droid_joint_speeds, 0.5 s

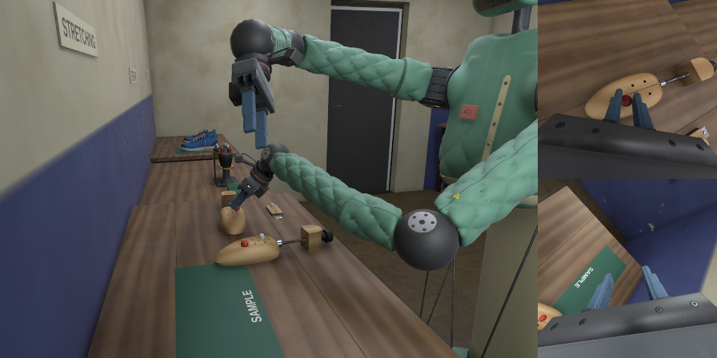R joints 106 20 -101 87 113 -47 96, 867 170 369, 17 60 -78, 51 62 59, 50. L joints 60 6 -74 91 -146 70 40, 795 -301 79, 50 -41 -77, -64 -77 -1, 19. Torso joints 726. Base. Camera 1052 786 460, -31 -91 -26, -95 32 -1

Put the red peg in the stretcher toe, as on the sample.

[0.00, 0.00, 0.00, 0.00, 0.00, 0.00, 0.00, 0.54, -0.01, 0.00, -0.01, 0.00, -0.01, -0.01, 0.00, 1.00, 0.000, 0.000, 0.000, 0.000]
